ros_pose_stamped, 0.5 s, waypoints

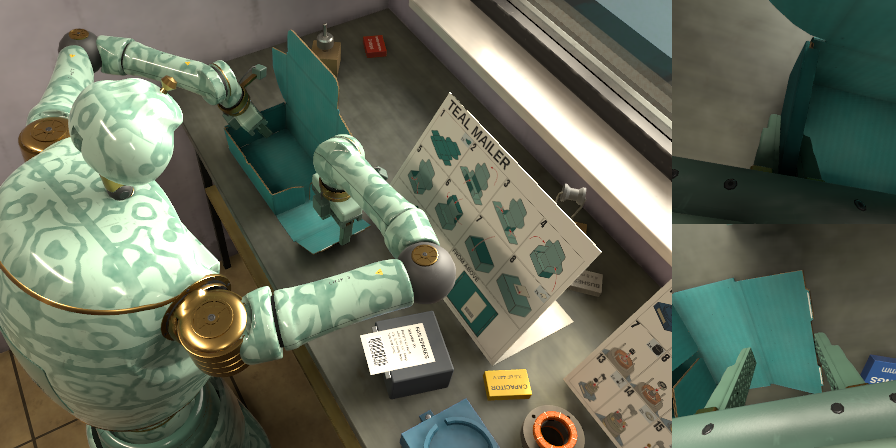R 458 -96 49, 0 5 -100, -19 -98 -5, 62. L 542 238 22, 45 -8 -89, -19 -98 -1, 9. Base. Camera -88 -685 1116, 41 44 -80, 73 -68 0
right_pose: {position: {x: 0.4582, y: -0.0957, z: 0.0493}, orientation: {x: -0.995, y: 0.096, z: 0.002, w: 0.025}}
right_gripper: {position: 0.0620}
left_pose: {position: {x: 0.5421, y: 0.2383, z: 0.0217}, orientation: {x: 0.967, y: -0.096, z: 0.235, w: 0.019}}
left_gripper: {position: 0.0094}
base: {forward: 0.0000, left: 0.0000, turn_left: 0.000}

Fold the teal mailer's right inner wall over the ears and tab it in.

right_pose: {position: {x: 0.4671, y: -0.0585, z: 0.0816}, orientation: {x: -0.995, y: 0.095, z: 0.002, w: 0.032}}
right_gripper: {position: 0.0590}
left_pose: {position: {x: 0.5444, y: 0.2375, z: 0.0082}, orientation: {x: 0.965, y: -0.096, z: 0.243, w: 0.021}}
left_gripper: {position: 0.0083}
base: {forward: 0.0000, left: 0.0001, turn_left: 0.000}
